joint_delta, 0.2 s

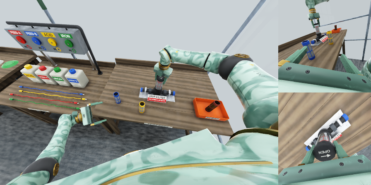R joints 77 43 -88 76 -127 93 59, 530 -305 167, 0 0 -100, -80 -60 0, 57. L joints 24 14 -7 47 138 -110 77, 441 137 84, 5 -100 -7, -90 -2 -43, 110. Torso joints 428. Base. Camera 110 -21 657, 58 -17 -80, -28 -96 0

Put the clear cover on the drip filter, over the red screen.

R471504545506470513766490 L499500500501500500500500 B500500500
